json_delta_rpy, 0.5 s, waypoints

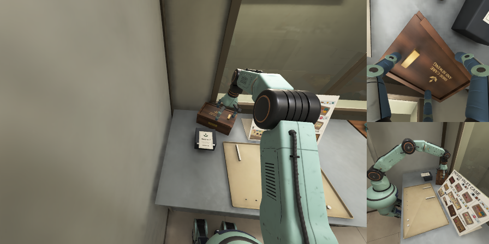R 634 13 112, 2 12 -99, 15 98 12, 120, tips 0 -68 147, 59 34 147, -59 34 147. Base. Camera 51 217 665, 66 6 -75, 9 -100 0

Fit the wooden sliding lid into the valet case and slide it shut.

{"arm": {"position": {"x": 10.6, "y": 22.6, "z": -1.1}, "rotation": {"roll": -0.1, "pitch": -0.3, "yaw": 0.0}, "grip": 0.78, "index": {"index_x": 0.6, "index_y": -0.1, "index_z": 0.1}, "middle": {"middle_x": -0.1, "middle_y": 0.0, "middle_z": -0.1}}}
